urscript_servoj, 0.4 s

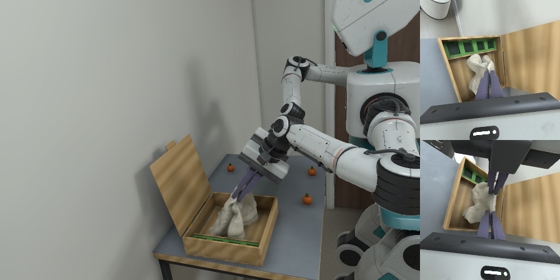R joints 108 -15 -105 91 -121 51 22, 428 276 143, 50 53 -69, 79 4 61, 7. L joints 100 95 -94 140 -115 70 143, 425 359 143, 60 3 -80, 80 5 60, 6. Torso joints 304. Base. Camera 120 1075 609, 43 -83 -34, -90 -41 -14
servoj([1.8843, -0.2575, -1.8331, 1.5885, -2.1070, 0.8889, 0.3874]) # right
rq_move(242) # right
servoj([1.7421, 1.6507, -1.6455, 2.4418, -2.0030, 1.2197, 2.4910]) # left
rq_move(243) # left
set_torso([0.304])
set_base([0.000, 0.000, 0.0000])

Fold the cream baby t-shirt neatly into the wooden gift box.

servoj([1.8849, -0.2585, -1.8246, 1.5865, -2.0841, 0.8898, 0.3774]) # right
rq_move(241) # right
servoj([1.7433, 1.6523, -1.6393, 2.4484, -1.9947, 1.2379, 2.4879]) # left
rq_move(241) # left
set_base([0.000, 0.000, -0.0001])
